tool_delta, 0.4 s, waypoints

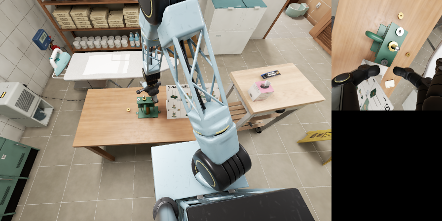R -102 836 595, -8 98 16, -44 -18 88, 31, tips 0 -28 158, 30 124 157, 0 26 160, -30 118 163. Base. Camera 1882, 0 87 49, 100 0 0

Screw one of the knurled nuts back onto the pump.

R500500500500500500615t500440519i500500500m500564519r500508494 B500500500
